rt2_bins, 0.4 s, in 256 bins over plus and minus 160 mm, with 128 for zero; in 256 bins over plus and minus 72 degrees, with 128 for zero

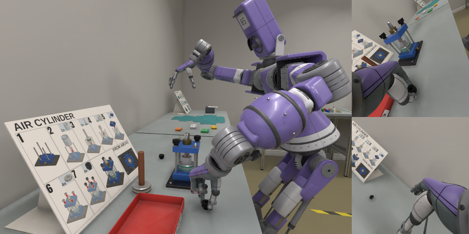R 496 -80 339, 0 0 -100, 100 0 0, 96, tips 15 -12 123, 21 106 124, 4 106 125, -13 107 122. L 430 476 20, 0 0 -100, -50 87 0, 9, tips 15 -30 124, 15 -64 125, 6 -44 68, -10 -40 60. Base. Camera 505 1025 350, 2 -99 -16, -100 -2 0

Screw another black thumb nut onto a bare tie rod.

0 128 128 128 128 128 128 0 128 128 128 128 128 128 128 128 128 128 128 128 128 128 149 128 128 150 255 128 128 128 128 128 128 128 128 125 128 127 127 128 128 128
